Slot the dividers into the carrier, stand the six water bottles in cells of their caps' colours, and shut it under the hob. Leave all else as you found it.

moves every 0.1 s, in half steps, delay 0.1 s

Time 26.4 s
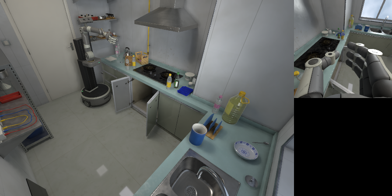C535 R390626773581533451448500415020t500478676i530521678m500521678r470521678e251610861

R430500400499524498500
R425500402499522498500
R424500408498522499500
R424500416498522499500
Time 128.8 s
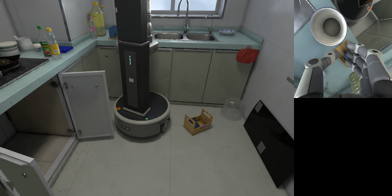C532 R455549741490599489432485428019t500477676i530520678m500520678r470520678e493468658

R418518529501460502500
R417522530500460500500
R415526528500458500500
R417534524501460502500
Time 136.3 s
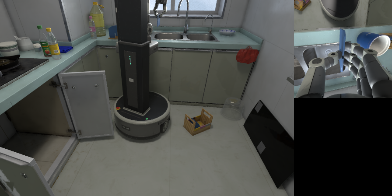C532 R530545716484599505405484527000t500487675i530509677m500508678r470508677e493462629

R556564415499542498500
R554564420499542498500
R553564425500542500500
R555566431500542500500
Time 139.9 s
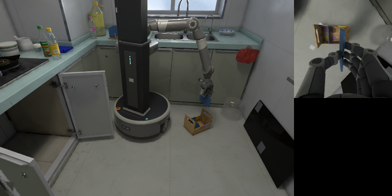C532 R639706594514599507589484543000t500487675i530509677m500508677r470508678e588551613

R502508503e499506493
hold
hold
hold
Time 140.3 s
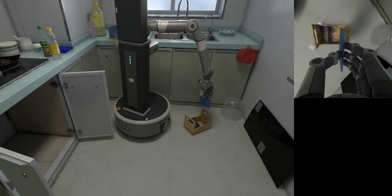C532 R639707594515599507588483543000t500487675i530509677m500508677r470508678e588552612

hold
hold
R501498502
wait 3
R498502501
R498510501e501512504
R500522500e501524504
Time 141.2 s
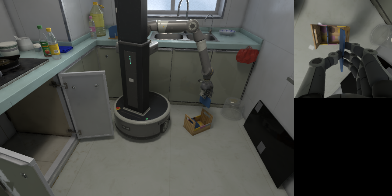C532 R639707594515599507588483543000t500487675i530509677m500508677r470508678e588553613

R500534500e500534500
R500542500e500542500
R498550501e500550500
R501550502e500550497
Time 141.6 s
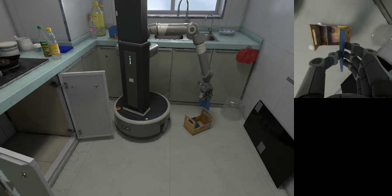C532 R639716594515599507589483543000t500487675i530509677m500508677r470508678e588562613

R500544500e500544497
R502536499e500536500
R502528499e500530500
R500532500e499532498
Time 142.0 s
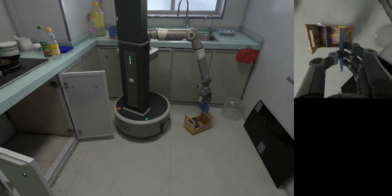C532 R640725594515599507588483543000t500487675i530509677m500508677r470508678e588571613

R500538500e499538498
R500540500e500540500
R500540500e500540500
R500540500e500540500
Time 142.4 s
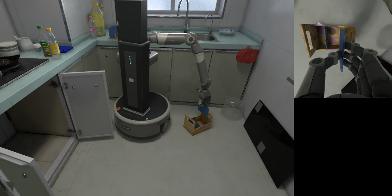C532 R639733594515599507588483543000t500487675i530509677m500508677r470508678e588578613

R500536500e500536500
R500530500e500530503
R500532500e500532503
R500538500e499538498
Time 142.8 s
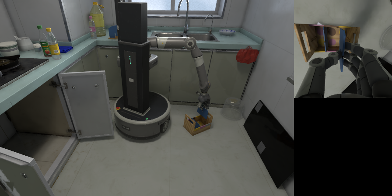C532 R639742594515599507588483543000t500487675i530509677m500508677r470508678e588588613

R500540500e499538498
R500536500e497536500
R501526502e500528503
R500516500t500521490r500487494
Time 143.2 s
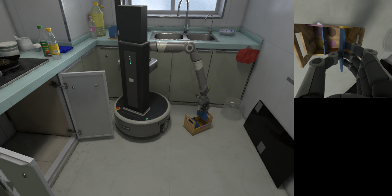C532 R640751594515599507588483543000t500487675i530509677m500508677r470508678e588596613

hold
hold
hold
hold
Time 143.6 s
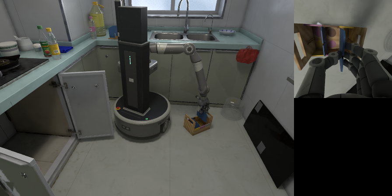C532 R640752594515599507588483543000t500487675i530509677m500508677r470508678e588597613

R501514502497500502500
R502526503497498505500
R502530503
R502526499498500501500
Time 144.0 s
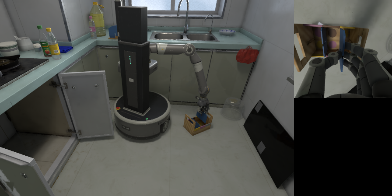C532 R640756595513599506588486544000t500487675i530509677m500508677r470508677e588603616

R500524500
R500522500
R499524498
R500526500
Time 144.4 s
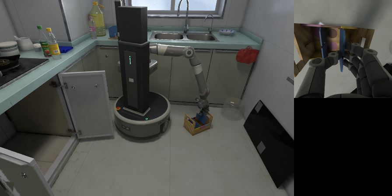C532 R640761595512599505589487544000t500487675i530509677m500508677r470508677e588608616

R500532500
R500538500
R500542500
R500542500
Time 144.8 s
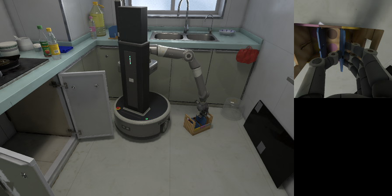C532 R640769595512599505589487544000t500487675i530509677m500508677r470508677e588617616

R500536500
R500528500
R500522500
R500516500
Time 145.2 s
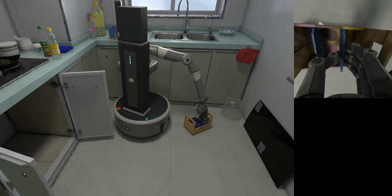C532 R640777595512599505589487544000t500487675i530509677m500508677r470508677e586624616

R498510501
hold
hold
R499500498t500516493i500492497m500489495r500490496
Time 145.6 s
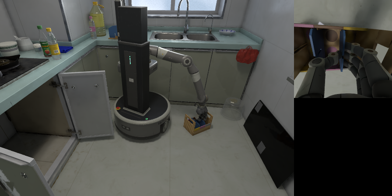C532 R640778595512599505589486544000t500487675i530509677m500508677r470508677e586625615

R496498498t500506498i500497499m500496499r500497499
R496484498t500499500i500501500m500501500r500501500
R496466498t500498500i500502500m500502500r500502500
R495450497t500497499i500503499m500503499r500503499
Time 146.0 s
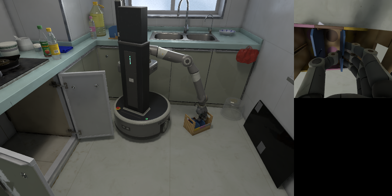C532 R639776594513599505588486544002t500485676i530511678m500510678r470510678e587621615

R492442496t500496499i500504499m500504499r500504499e509436505
R492436496t500497500e508434507
R497434500t500497501i500504501m500506501r500506501e504432505
R498436501i500504501r500505501
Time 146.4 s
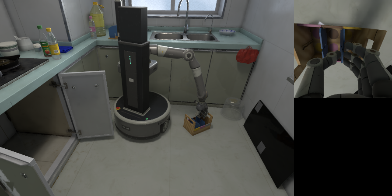C532 R638763594513599505589486544009t500482675i530514677m500514677r470514677e588605615

R498438504t500496501i500505501m500506501r500506501
R496422508
R493402513500498500500t500497500
R490388520500494500500
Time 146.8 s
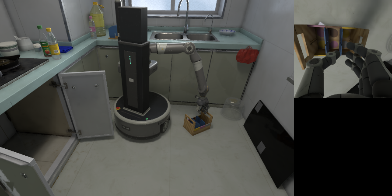C532 R637749595513599505589486544017t500479676i530519678m500519678r470520678e588594616

R485384527500494503500i500501500
R480386533500494503500e471400551
R478388540500492503500
R476390544500492503500
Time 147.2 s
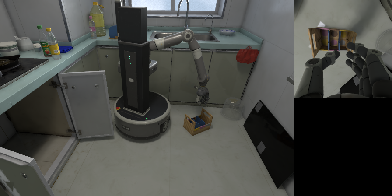C532 R633720602513599506586486549020t500477676i530520678m500520678r470520678e580564625

R473392547501492502500
R471394551501490502500
R471394553500490503500
R468398556500490503500
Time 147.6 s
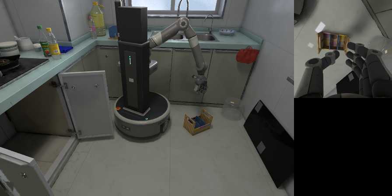C532 R627696612513599507582486555020t500477676i530520678m500520678r470520678e567544634

R465400558500490503500
R463400560500488503500e422434546
R463400562500488503500
R463404562500490503500
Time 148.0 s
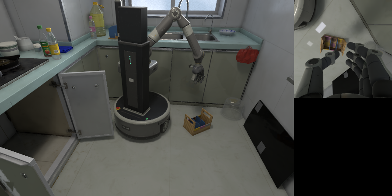C532 R620676623512599507578486561020t500477676i530520678m500520678r470520678e553531641

R461404564500490503500
R461404564500488503500
R461404564500488503500
R459406565500490503500
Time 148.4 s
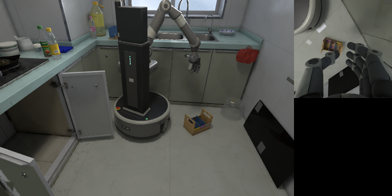C532 R611655637511599508573486567020t500477676i530520678m500520678r470520678e533518644

R458408566500490503500
R459408568500490503500
R460408569498492501500
R459408571498492501500
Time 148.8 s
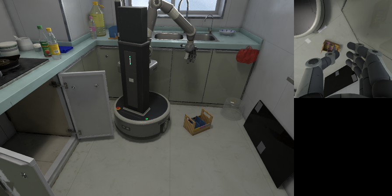C532 R600632654510599509567487573020t500477676i530520678m500520678r470520678e509509635

R456408570500490503500
R454410571501490502500
R453412573501492502500
R448416574500492503500
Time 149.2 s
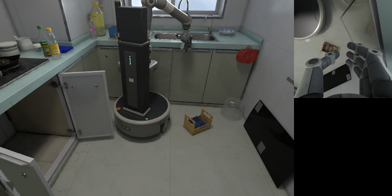C532 R591614667509599509562487577020t500477676i530520678m500520678r470520678e500507627

R447418575498492501500
R444418575498492501500
R441422574500492503500
R437426572501492502500
